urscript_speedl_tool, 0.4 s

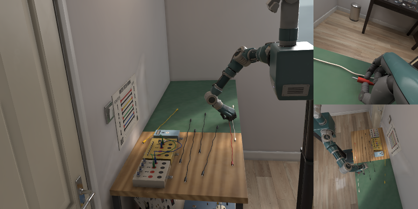R 410 838 1882, 11 94 32, 94 0 -34, 0, tips 17 35 106, 19 55 108, 7 44 64, -10 41 58, -21 40 52. Base. Camera 851, -3 34 94, 100 8 0

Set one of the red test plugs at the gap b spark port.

speedl(in_tool([-0.046, -0.039, -0.136, 0.00, -0.36, 0.21]), a=5)
rq_move(254)
set_thumb([0.000, -0.003, 0.003])
set_index([0.000, 0.000, 0.000])
set_middle([0.000, 0.002, 0.003])
set_ring([-0.002, 0.005, -0.002])
set_little([-0.001, 0.000, 0.003])
set_base([0.000, 0.000, 0.000])
